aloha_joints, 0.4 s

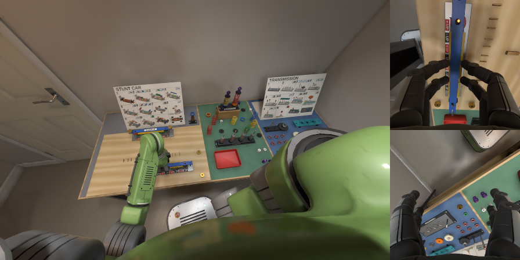R joints 85 -26 78 65 109 161 -23, 112 -566 178, 0 0 -100, 68 73 0, 126, tips 18 -74 147, 18 74 147, -18 74 147, -18 -74 147. L joints -24 -43 76 72 131 133 -33, 367 70 98, 0 0 -100, 99 -14 0, 20, tips 19 18 146, 18 -18 146, -18 -18 146, -18 18 146. Torso joints 782. Base. Camera 98 -22 795, 52 -16 -84, -29 -96 0
[-0.417, -0.743, 1.330, 1.249, 2.283, 2.324, -0.583, 0.16, 0.019, 0.018, 0.146, 0.018, -0.018, 0.146, -0.018, -0.018, 0.146, -0.018, 0.018, 0.146, 1.487, -0.457, 1.364, 1.140, 1.900, 2.804, -0.407, 1.00, 0.018, -0.074, 0.147, 0.018, 0.074, 0.147, -0.018, 0.074, 0.147, -0.018, -0.074, 0.147, 0.782, 0.000, 0.000, 0.000]

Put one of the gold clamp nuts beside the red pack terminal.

[-0.618, -0.697, 1.311, 1.315, 2.150, 2.504, -0.093, 0.18, 0.019, 0.019, 0.147, 0.018, -0.019, 0.147, -0.018, -0.019, 0.146, -0.018, 0.019, 0.147, 1.487, -0.456, 1.364, 1.140, 1.900, 2.804, -0.406, 1.00, 0.018, -0.074, 0.147, 0.018, 0.074, 0.147, -0.018, 0.074, 0.147, -0.018, -0.074, 0.147, 0.782, 0.000, 0.000, 0.000]
